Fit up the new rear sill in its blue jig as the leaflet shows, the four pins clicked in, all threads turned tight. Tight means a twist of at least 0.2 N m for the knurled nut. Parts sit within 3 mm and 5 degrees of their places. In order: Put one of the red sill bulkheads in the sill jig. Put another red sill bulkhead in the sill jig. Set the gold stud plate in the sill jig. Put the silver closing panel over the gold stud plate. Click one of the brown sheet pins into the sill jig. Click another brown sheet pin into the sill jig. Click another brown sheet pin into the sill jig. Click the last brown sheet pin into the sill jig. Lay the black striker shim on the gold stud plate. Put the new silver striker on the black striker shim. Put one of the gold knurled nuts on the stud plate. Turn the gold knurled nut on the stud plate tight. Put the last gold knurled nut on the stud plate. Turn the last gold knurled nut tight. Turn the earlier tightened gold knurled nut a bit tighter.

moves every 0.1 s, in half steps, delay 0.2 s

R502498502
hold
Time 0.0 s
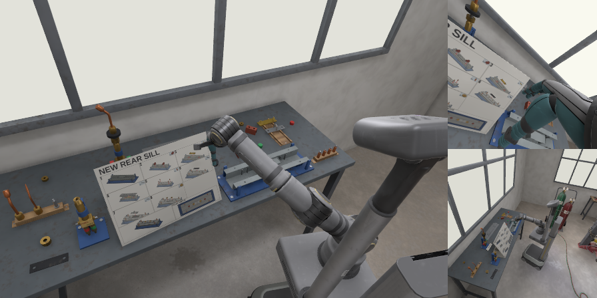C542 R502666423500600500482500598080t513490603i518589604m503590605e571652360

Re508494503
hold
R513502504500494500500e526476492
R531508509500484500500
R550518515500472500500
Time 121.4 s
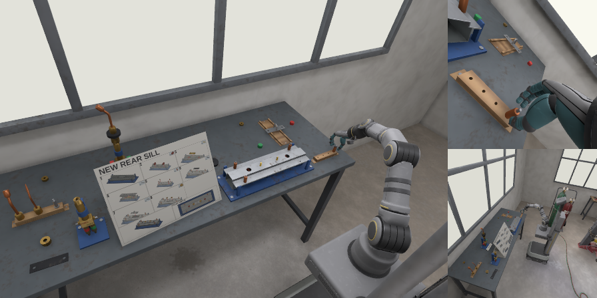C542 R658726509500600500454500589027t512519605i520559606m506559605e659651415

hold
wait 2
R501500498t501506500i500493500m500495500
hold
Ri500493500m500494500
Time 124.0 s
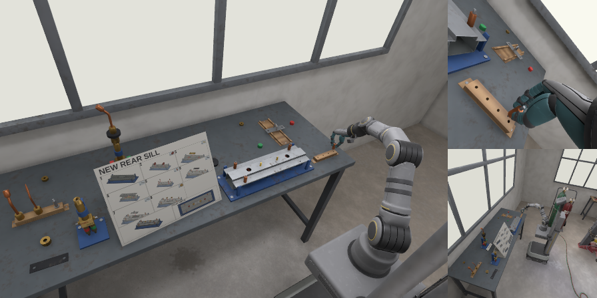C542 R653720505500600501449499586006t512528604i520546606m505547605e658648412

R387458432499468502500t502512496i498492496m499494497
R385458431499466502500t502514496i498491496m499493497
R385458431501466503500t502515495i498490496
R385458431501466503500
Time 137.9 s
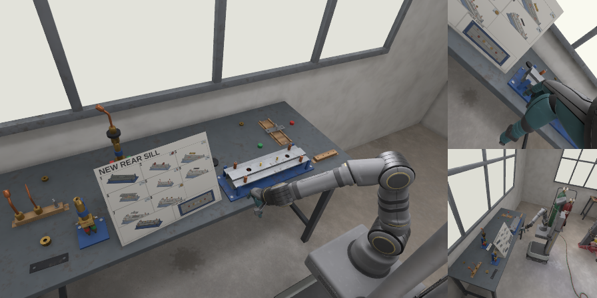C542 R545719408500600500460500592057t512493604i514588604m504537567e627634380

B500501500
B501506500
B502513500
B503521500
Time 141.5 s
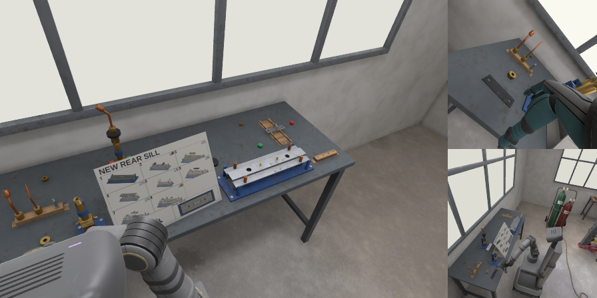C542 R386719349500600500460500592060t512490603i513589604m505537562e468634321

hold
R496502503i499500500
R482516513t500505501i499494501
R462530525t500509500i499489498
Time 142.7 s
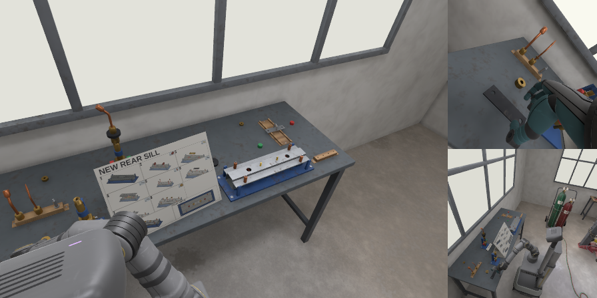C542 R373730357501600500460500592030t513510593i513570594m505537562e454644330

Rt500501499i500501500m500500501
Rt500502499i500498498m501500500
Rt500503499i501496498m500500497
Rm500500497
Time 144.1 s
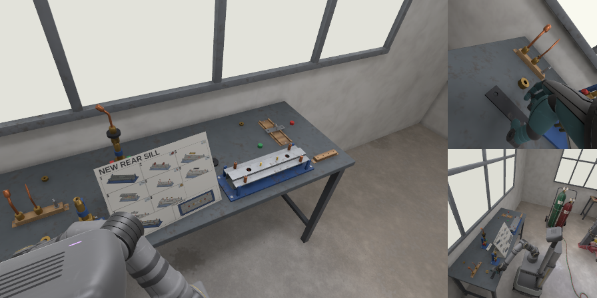C542 R372733358500600500460500592028t513511591i513567591m505537562e452646331

R495510504
R495510504
R495510504
R498510504
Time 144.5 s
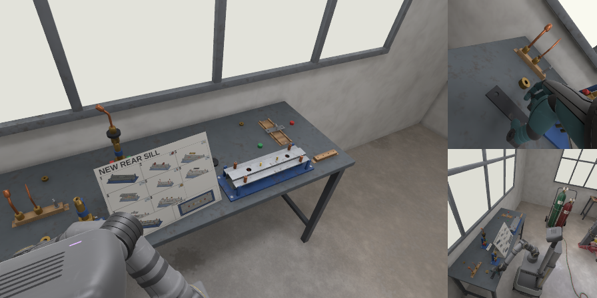C542 R371734358500600500460500592028t513511591i513567591m505537562e451646331

R498512504
R499512502
R499512502
R501512503
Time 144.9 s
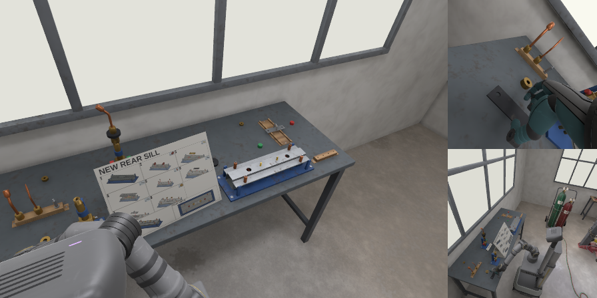C542 R370736358500600500460500592028t513511591i513567591m505537562e450648332

R502512501
R502510501
R502510501
R502508501
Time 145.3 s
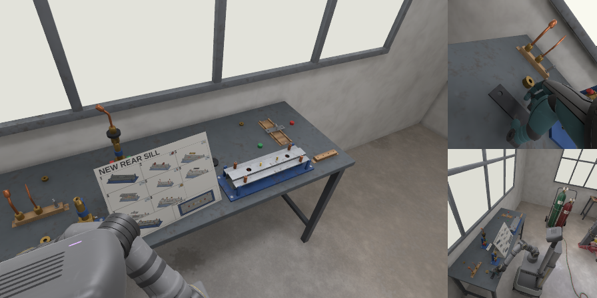C542 R370738359500600500460500592028t513511591i513567591m505537562e449649332

R502506501
R502506501
hold
R501506503
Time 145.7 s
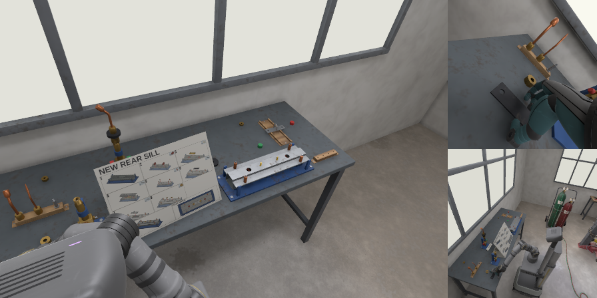C542 R370740358500600500460500592028t513511591i513567591m505537562e449649332

R502506501
R502498501
hold
hold
Ri499501500
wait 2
Rt500501500i500499500
Rt501505500i501495500
hold
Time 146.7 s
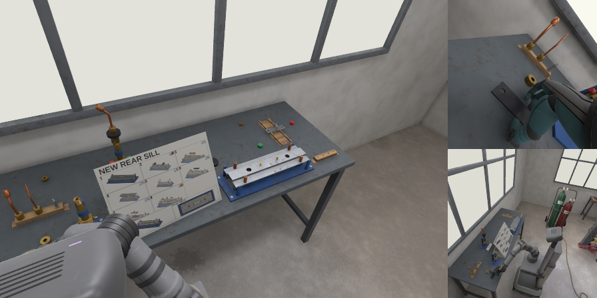C542 R370740358500600500460500592028t513511590i513568591m505537562e449649332

Ri501495500
Rt500503500i500495500
Ri500495500
Rt500499500i501495500
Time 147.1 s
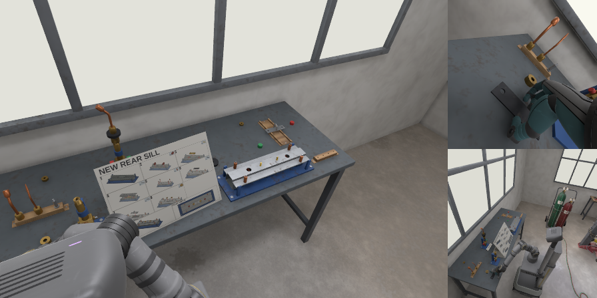C542 R370740358500600500460500592021t514516590i514562591m505537562e448649332

Rt500496500i501495500
Ri501495500
Ri500495500
Ri500495500
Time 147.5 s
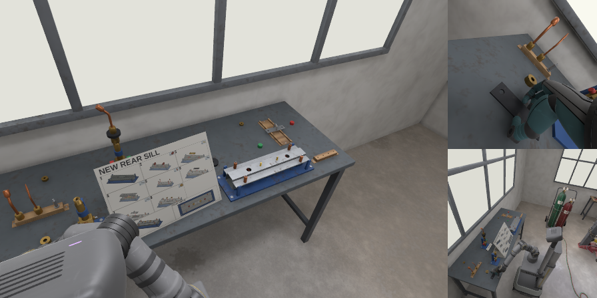C542 R370740358500600500460500592019t514515591i515557591m505537562e448649332

Ri500499500
R501500503t500503499i500499499m500500499
R501502503t500505499i500498498m500500497
hold
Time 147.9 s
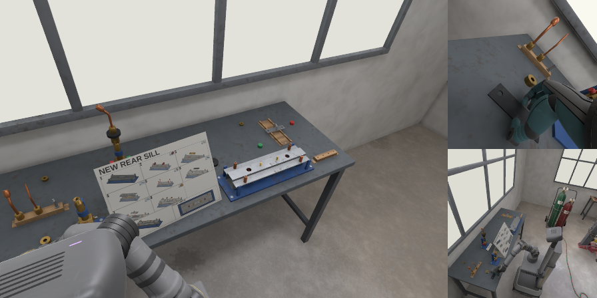C542 R370740358500600500460500592019t513513591i515553592m505537562e449649332

Rt500505499i501495498m500500497
Rm500500497
Rt500503499
R502502501m500500497
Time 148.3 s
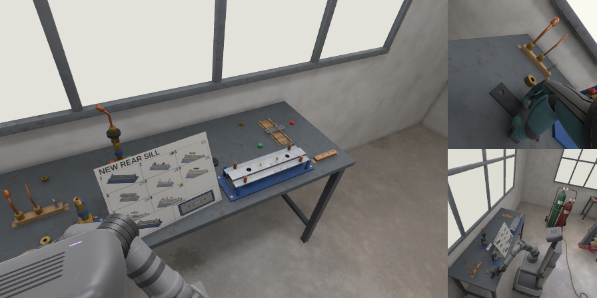C542 R370740359500600500460500592018t514516591i514556592m505537559e448649332

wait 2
R502500501m500500498
hold
R502502501
Rm500501498
hold
R500500500
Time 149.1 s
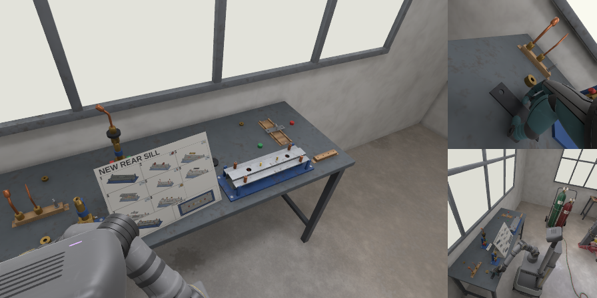C542 R370740359500600500460500592018t514516591i515556592m505537553e449649332

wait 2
R502478501
R502454501
R505420498
R508398493
R519382481
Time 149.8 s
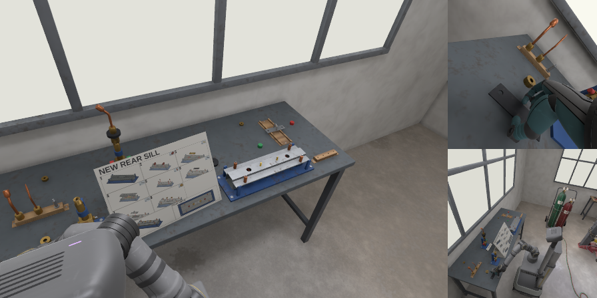C542 R370738359500600500460500592018t514516591i515556592m505538553e449648332

R529376470
R539382459500498500500
R542394454500496500500
R541412456
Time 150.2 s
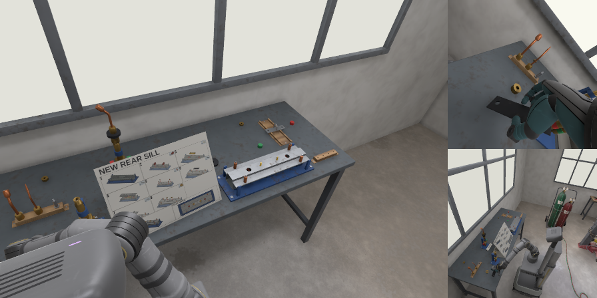C542 R372721356500600500460500592018t514516591i515556592m505538553e457641328

R536428462498496499500
R525452474
hold
hold
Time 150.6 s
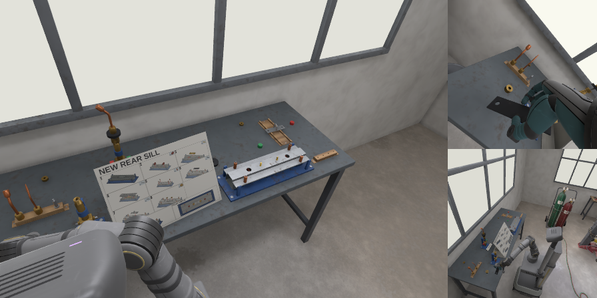C542 R378705349500600500458500591018t514516591i515556592m505538553e467635321

hold
hold
B500499500
Rt498503498 B500495500
B500489500
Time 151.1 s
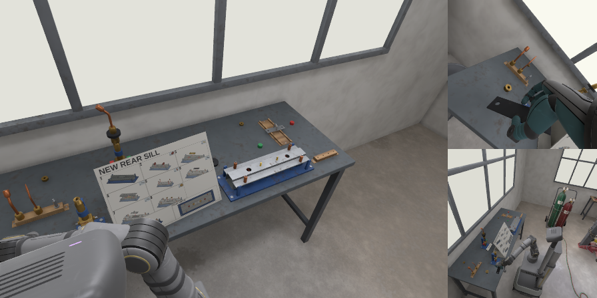C542 R380702347500600499458501591018t514516591i515556592m505538553e469634319

R505498503 B501483500
B501478500
B501472500
B501466500
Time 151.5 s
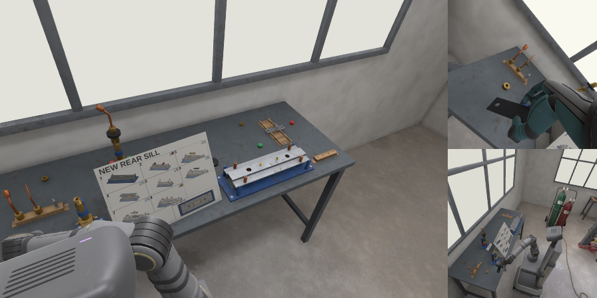C542 R383702349500600500458501591018t513516591i515556592m505538553e473634321

B502461500
B502456500
B502451500
B502447500
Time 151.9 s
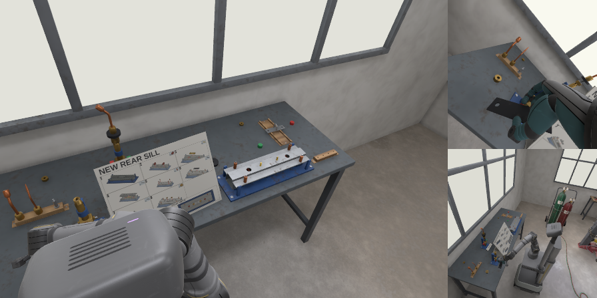C542 R395702356500600499458501591018t513516591i515556592m505538553e484634328

B502443500
B502439500
B503435500
B503432500
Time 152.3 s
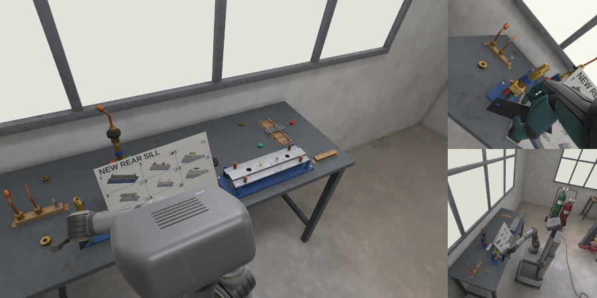C542 R413702366500600499458501591018t513516591i515556592m505538553e502634339

B503429500
B503426500
B503424499
B503423499
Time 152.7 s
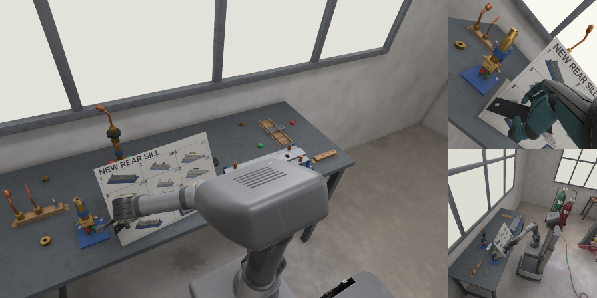C542 R437703380500600499458501591018t513516591i515556592m505538553e526634352

B503422500
B503421500
B503420500
B503421500
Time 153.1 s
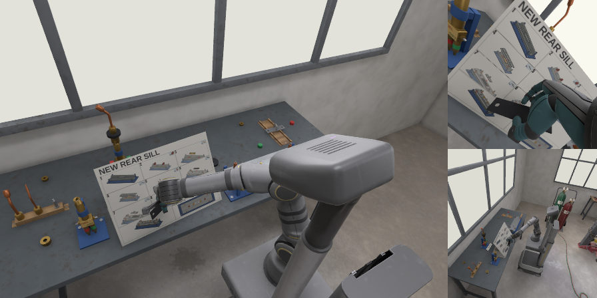C542 R464702396500600500458501591018t513516591i515556592m505538553e553634368

B503422500
B503423500
B503424500
B503426500
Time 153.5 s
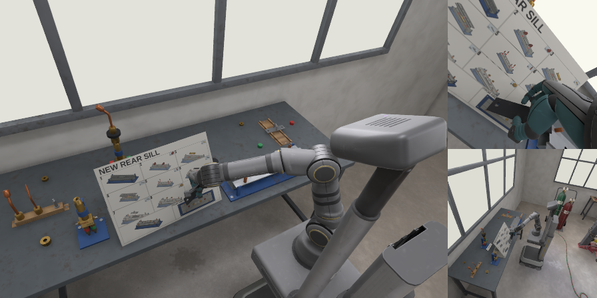C542 R492702413500600499458501591018t513516591i515556592m505538553e581634385

B503428500
B503431500
Rt501502498 B503434500
B503438500
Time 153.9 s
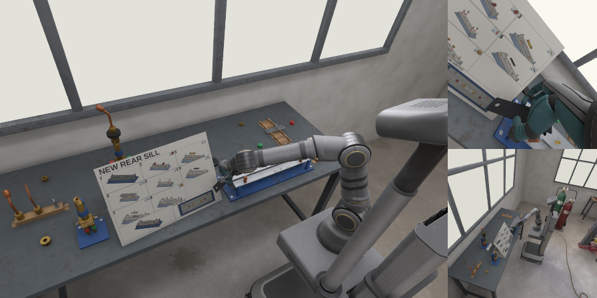C542 R519702428500600499458501591018t513516591i515556592m505538553e607634400

B502441500
B502445500
B502450500
B502455500
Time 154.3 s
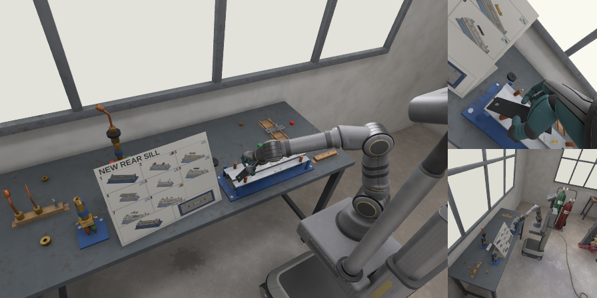C542 R541702442500600499458501591018t514516591i515556592m505538553e630634413

B502460500
B501465500
B501471500
B501476500
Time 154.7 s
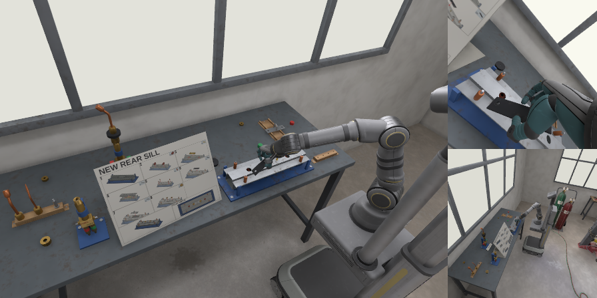C542 R557702451500600499458501591018t514516591i515556592m505538553e646634423

B501482500
B500488500
B500494500
hold
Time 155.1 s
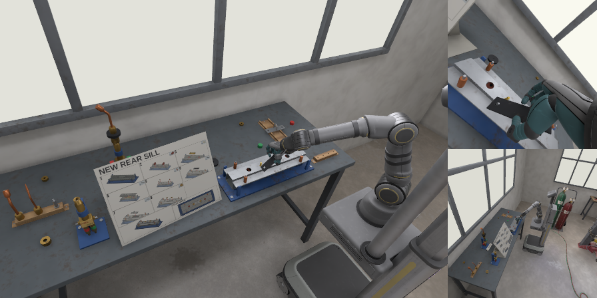C542 R566702456500600499458501591018t514516591i515556592m505538553e655634428

hold
hold
hold
R502500505
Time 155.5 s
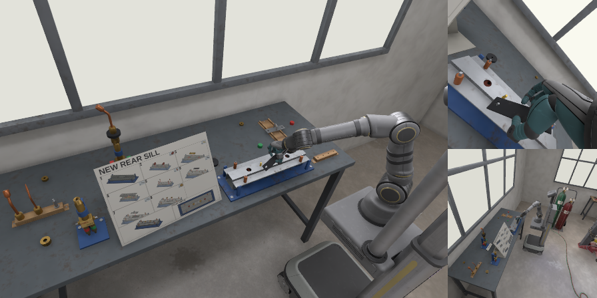C542 R568702457500600499458501591018t514516591i515556592m505538553e657634429

R502510522500498500500
R501522541500496500500
R501532559499494502500t498502499
R502536566497494501500
R502536562
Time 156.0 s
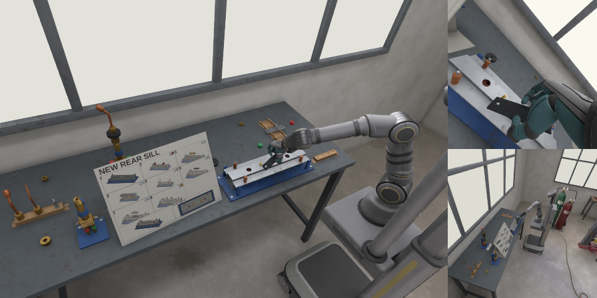C542 R568704459500600500457500590018t514516591i515556592m505538553e656634430

R503534551500496500500
R500530534t501504499i500494499
R502528519t501504499i500497500
R503520508t502501501i500501502m500499510
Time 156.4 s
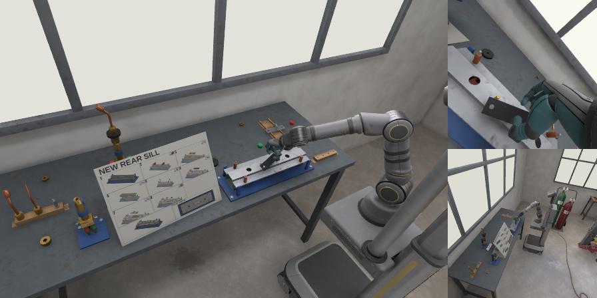C542 R567710469500600499454501589014t512518590i515551590m505538553e655635434

Rt501504501i500497502
Rt501504501
Rt501505500i501495500
Rt501505499i501495499
